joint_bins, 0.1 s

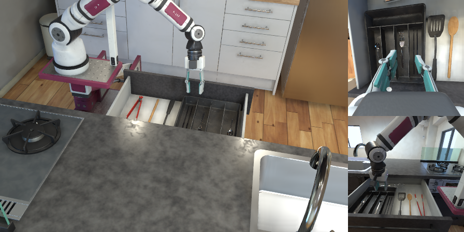R joints -83 45 17 89 -44 49 128, 344 609 868, 34 12 -93, -3 -99 -14, 45. Torso joints 361. Camera 1664 768 1803, -76 -14 -64, -21 98 3

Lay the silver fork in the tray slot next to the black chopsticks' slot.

done
